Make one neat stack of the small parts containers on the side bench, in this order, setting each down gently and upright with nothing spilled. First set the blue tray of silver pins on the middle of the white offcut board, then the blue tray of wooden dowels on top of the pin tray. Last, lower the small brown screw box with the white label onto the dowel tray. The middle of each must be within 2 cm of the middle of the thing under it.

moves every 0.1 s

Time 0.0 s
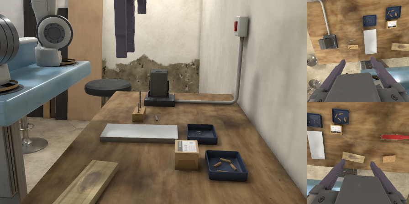C515 R487510385500600500494500400080e418422396 L488490506500600500494500400080e417422488

L500500500500500500460
L502503498500498500460
L506507496500495500460
L512515492499490501470
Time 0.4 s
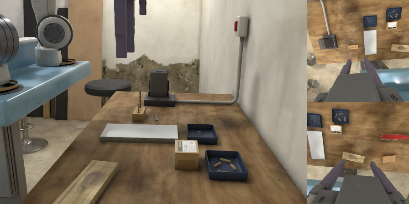C515 R487510385500600500494500400080e418422396 L489491506500600500497500400025e418422488

L519522489499484501500
L525529485499480501500
L527532483499478501500
L528533482499477502500
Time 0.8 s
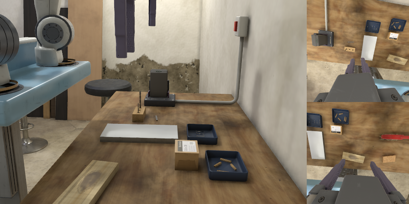C515 R487510386500600500494500400080e418422396 L498501501499600499520499402020e426422490

L529534482498476502500
L529534482498476501500
L529534482498476501500
L529533482499476501500
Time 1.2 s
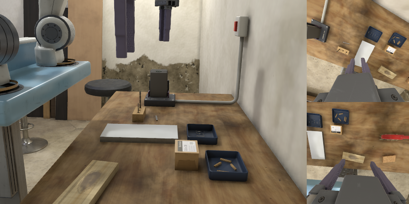C515 R487510386500600500494500400080e418422396 L508513495497600496547498412020e439424491

L529533482499476501500
L529534482499476501500
L529534482499476501500
L530534482498476501500
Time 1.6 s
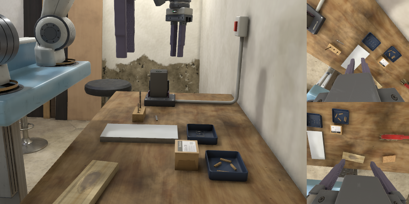C515 R487510386500600500494500400080e418422396 L517523489497600494568498426020e452429490

L530534482498476501500
L529533482498477501500
L529534483499477501500
L529533482499476501500
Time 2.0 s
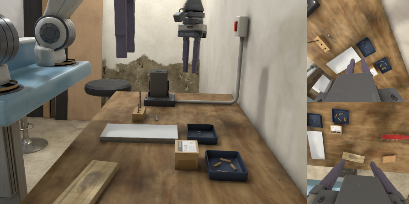C515 R487510385500600500494500400080e418422396 L528536483497600491587498451020e465435489

L529534482499476501500
L530534482499476501500
L529534482498477501500
L529538483498479501500
